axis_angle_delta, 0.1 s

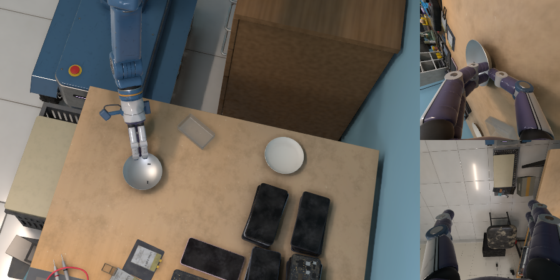R 660 -225 364, 0 0 -100, 0 100 0, 126, tips 0 -75 146, 12 74 147, -12 74 147. L 667 284 25, 67 29 -68, -62 -28 -73, 0, tips 0 5 143, 12 -9 146, -12 -9 146. Camera 1230 496 1535, -39 -3 -92, -21 98 6

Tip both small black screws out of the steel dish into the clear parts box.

right position: 0.0 0.0 0.0; rotation: 0.09 -1.00 0.01 0.1
left position: 0.0 0.0 1.0; rotation: 0.45 -0.89 -0.01 4.0; thumb: 0.0 -2.8 -2.0; index: 0.0 2.5 -1.4; middle: 0.0 2.6 -1.5
